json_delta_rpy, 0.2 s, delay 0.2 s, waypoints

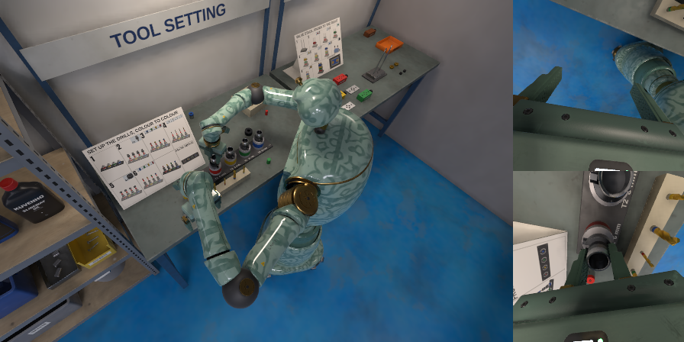R 471 35 108, 0 0 -100, -99 12 0, 32. L 353 354 242, -1 0 -100, -42 -91 0, 110. Base. Camera 120 653 1069, 13 -54 -83, -94 -33 7

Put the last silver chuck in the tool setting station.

{"right": {"position": {"x": 0.0, "y": 0.0, "z": -8.0}, "rotation": {"roll": -0.5, "pitch": -0.1, "yaw": 0.0}, "grip": 0.00}, "left": {"position": {"x": -0.4, "y": -0.6, "z": 0.7}, "rotation": {"roll": -0.1, "pitch": -0.2, "yaw": 0.5}}}
